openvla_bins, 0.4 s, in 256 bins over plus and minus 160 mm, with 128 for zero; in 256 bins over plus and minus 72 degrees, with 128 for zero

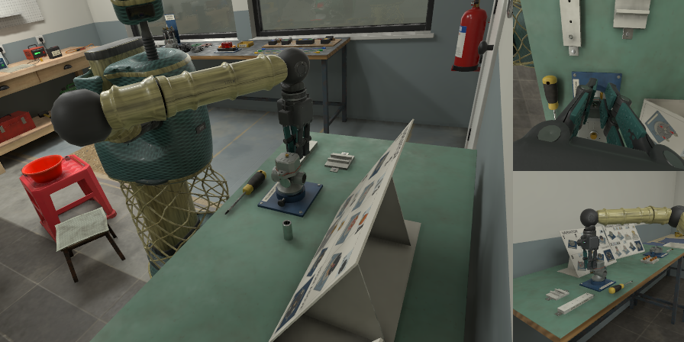R 115 -58 951, 13 85 51, 71 28 -64, 17. Camera 574, -13 -85 -51

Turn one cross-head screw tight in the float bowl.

127 126 129 126 118 122 38
